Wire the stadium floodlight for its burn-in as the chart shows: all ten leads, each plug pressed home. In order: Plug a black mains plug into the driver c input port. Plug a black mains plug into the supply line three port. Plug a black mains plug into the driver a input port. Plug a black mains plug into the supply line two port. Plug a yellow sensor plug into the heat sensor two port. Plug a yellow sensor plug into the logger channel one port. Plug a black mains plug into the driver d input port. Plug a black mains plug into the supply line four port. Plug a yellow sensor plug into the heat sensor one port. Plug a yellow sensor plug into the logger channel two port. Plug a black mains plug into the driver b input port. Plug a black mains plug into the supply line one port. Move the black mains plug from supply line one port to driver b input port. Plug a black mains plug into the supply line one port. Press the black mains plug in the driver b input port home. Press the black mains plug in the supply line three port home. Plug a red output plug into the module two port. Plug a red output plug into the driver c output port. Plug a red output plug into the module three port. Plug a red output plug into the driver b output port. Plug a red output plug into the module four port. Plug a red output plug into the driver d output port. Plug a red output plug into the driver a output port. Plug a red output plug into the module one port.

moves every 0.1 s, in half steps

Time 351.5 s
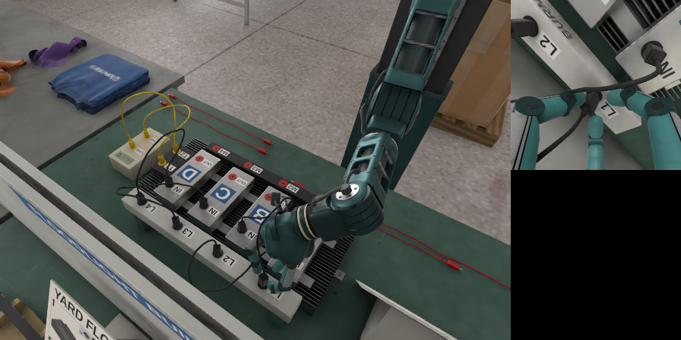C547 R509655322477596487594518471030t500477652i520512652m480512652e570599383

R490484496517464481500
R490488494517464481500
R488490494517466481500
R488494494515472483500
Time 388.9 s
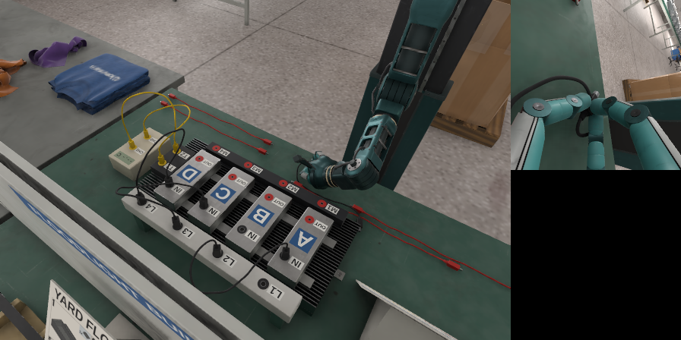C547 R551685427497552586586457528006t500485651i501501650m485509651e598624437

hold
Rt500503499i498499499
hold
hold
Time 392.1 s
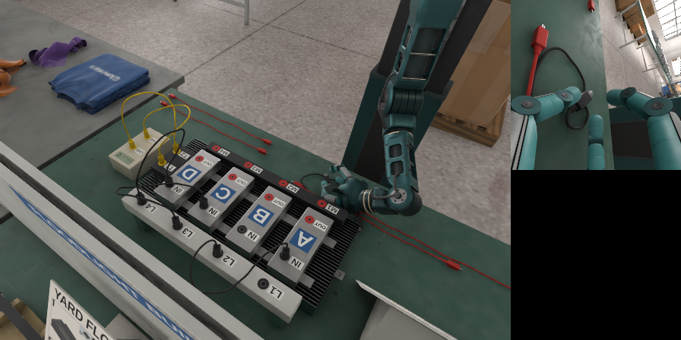C547 R563683410475539588578455542032t500472654i520512653m480511653e597624426

R502484490t500506499
hold
hold
hold
hold
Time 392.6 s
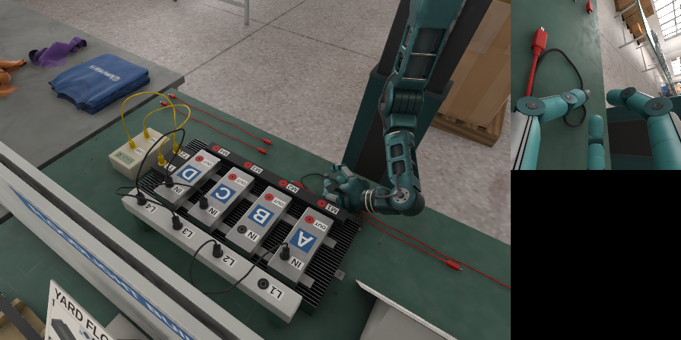C547 R563682409475539589578454542029t500477653i520512653m480511653e597624425

R502496504490504500500t500501500i499499500
R504492506478510499500
R496494504468518497500
R488500500466524493500
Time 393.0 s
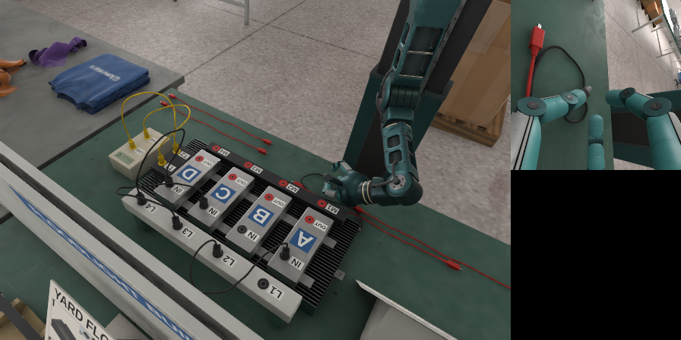C547 R563681409484554582581460542028t500478653i519511653m480511653e598624431

R486510499474520493500
R488518502484512495500
R494516502
R498506502498502498500
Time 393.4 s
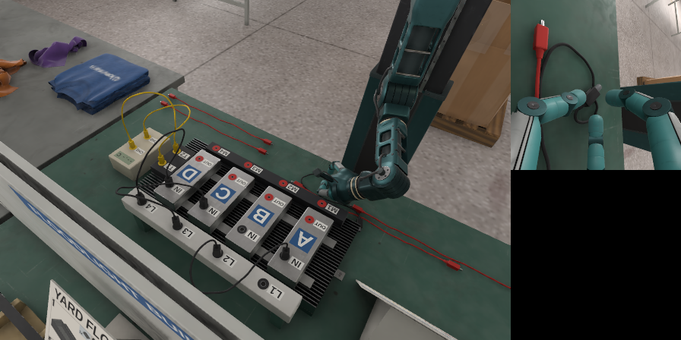C547 R561684410492562578583461539028t500478653i519511653m480511653e598624433

hold
R502500500500500500500
hold
R500500500
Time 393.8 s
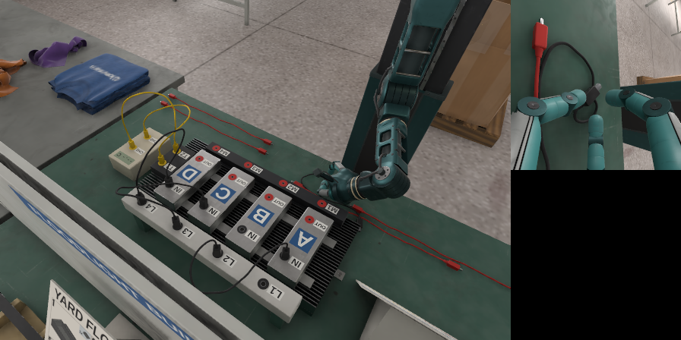C547 R562684410493563578583461539028t500478653i519511653m480511653e598624433

hold
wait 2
R498500502
hold
hold
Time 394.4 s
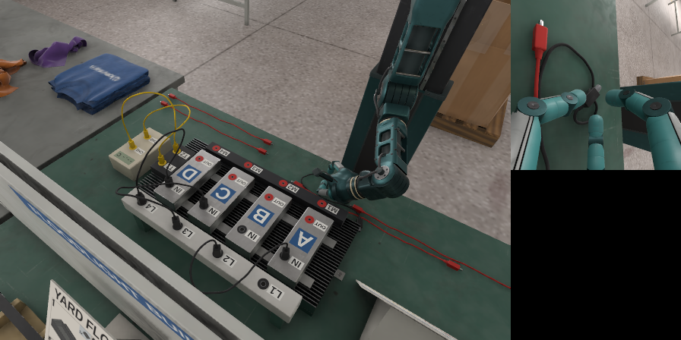C547 R561684410493563578583461539028t500478653i519511653m480511653e598624434

hold
R500516508500502500500
R499530518500506500500
R499536522500508500500
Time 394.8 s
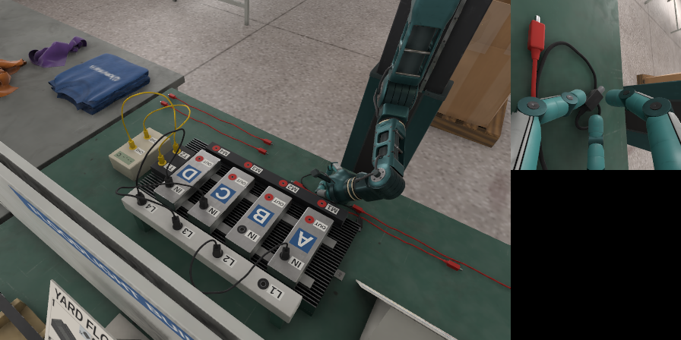C547 R561688412495562578584461537028t500478653i519511653m480511653e598624434

R499530518498506500500
R500518510
Rt500502500i497498500m503498500
Rt500504500i495497500m504498500
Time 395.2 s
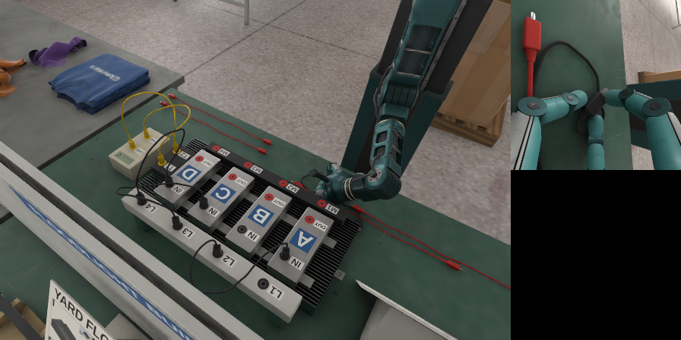C547 R561690413496563577585461536025t500480652i518510653m481511652e598624434

hold
R498512508t500503501i495497500m504498501
Rt500498501i495497500
Ri495497500m499500501
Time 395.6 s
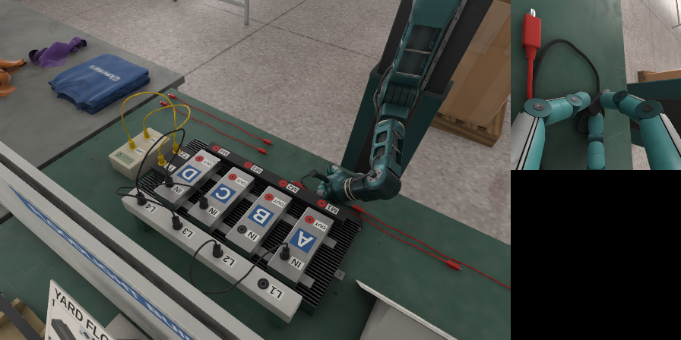C547 R562690413497563577585461536016t500483652i512507653m484509653e598624434

Ri495497500m499501500
Rt500502499i496498497m504498498
Rt500505498i493496495m508496497
Ri493496495
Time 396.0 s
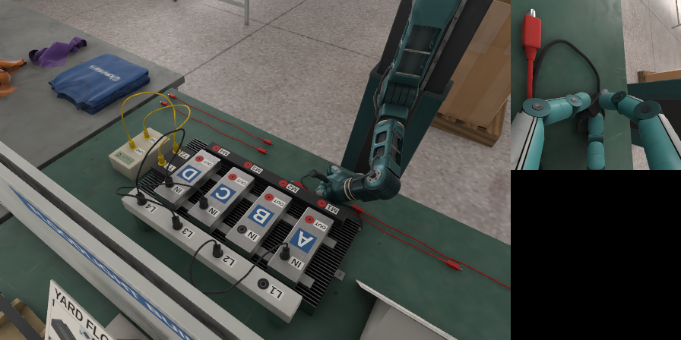C547 R561690413497563577585461536015t500484651i511507653m485509652e598624434

R498508506t500505499
R498502504t500506498i492495495m508495496
R498494500i491495495m509495496
R498482492t500507497i490494495m510494495
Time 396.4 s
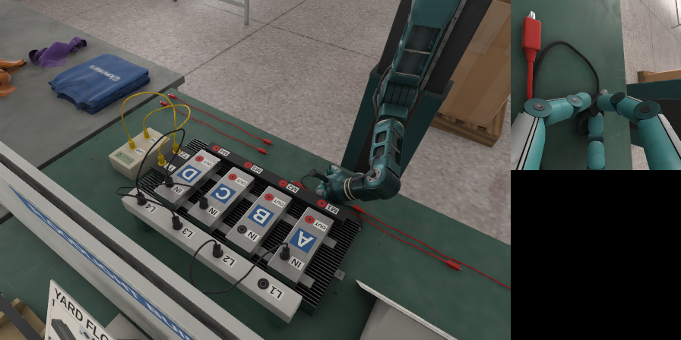C547 R561689413497563577585461536011t500484652i508505650m485509652e598624434

R501472484
R503468478t500505498i498499499m507496497
R503470480
R501482486
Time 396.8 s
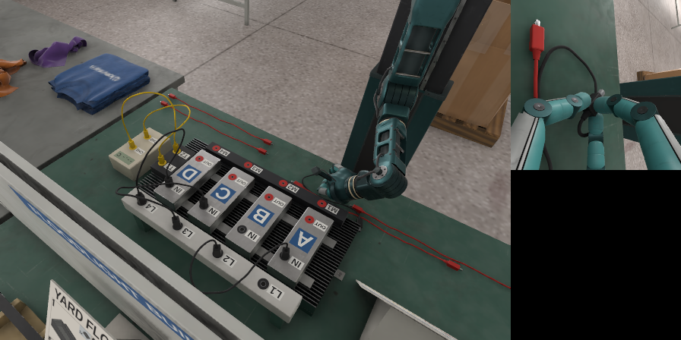C547 R562683409496563577585461536010t500484652i506503649m485509652e597624433

Ri498499499
hold
hold
Rt500509496i493496496m512493494
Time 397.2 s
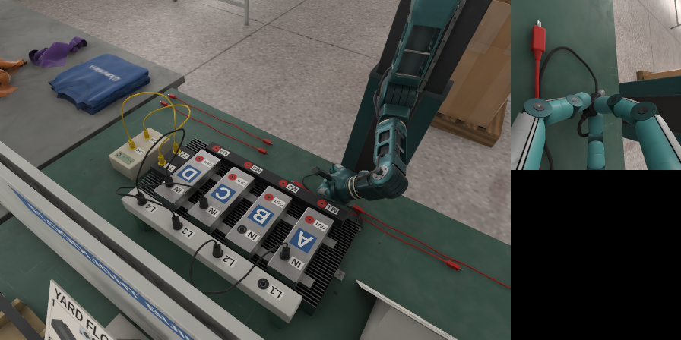C547 R561683409496563577585461536009t500484652i505503649m485508652e597624432

R500500500t500515493i487493491m519489489
Ri487492491
Rt500515492
Rm519489489
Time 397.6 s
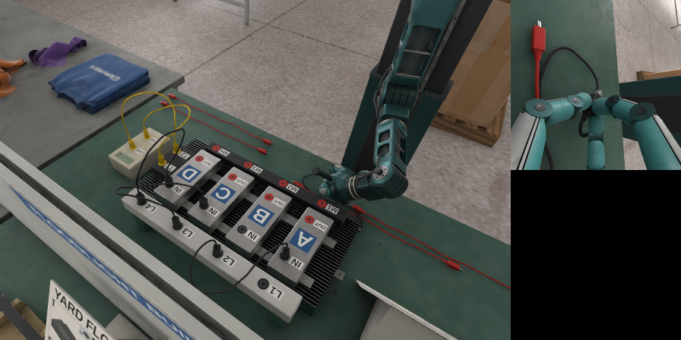C547 R561683409496563577585461536007t500485652i503502648m486508652e597624432

hold
hold
R504490500493510514500
R508480496485522529500
R509464482476530543500
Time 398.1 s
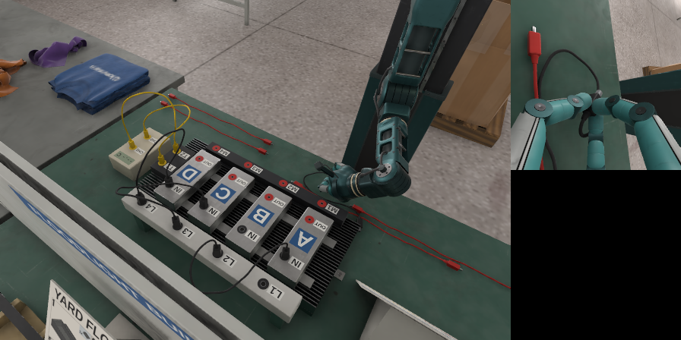C547 R562681409495567574591472531007t500485652i503502648m486508652e598624434

R505450464468530545500
R500430438467522531500t500516492i487493491m521488487
R491418418468510511500t500518491i485491489m523487485
R470416407472488493500t500520488i482490486m525485482
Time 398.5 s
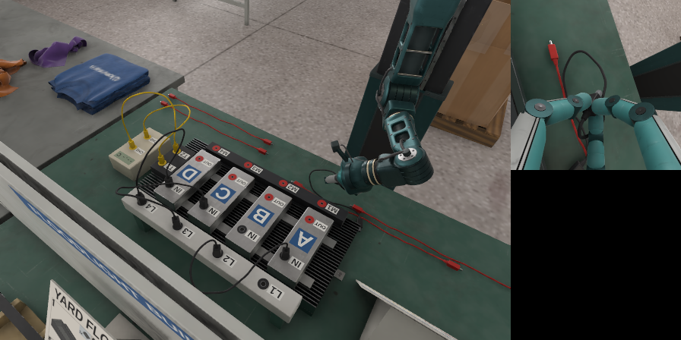C547 R562668397490581558598498519006t500485652i503502648m486508652e598624431

R445424414477468485500t500521488i481489485m527485481
R414436437476458495500t500516491i488493491m520488487
R393446464470462511500t500516492
R392456502461482526500
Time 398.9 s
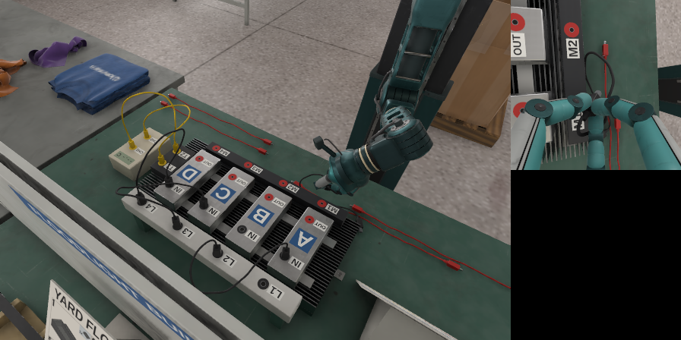C547 R546655382481591538590501543006t500485652i503502648m486508652e595624426

R403462528453506536500t500518490i485491489m523487485
R422464539449530534500t500520488i483490486m526485482
R437462532449544524500t500521488i482489485m527485481
R434464497458546504500
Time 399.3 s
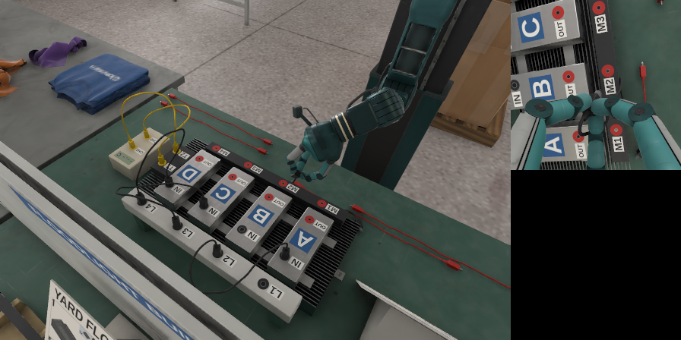C547 R529647387466593510592532522006t500485652i503501648m486508652e598624436

R421468461466536489500t500519490i484491488m524486484
R407480428477512477500t500516492i488493491m521488487
R401494414483484473500
R403514416477466479500t500518490i485491489m523487485
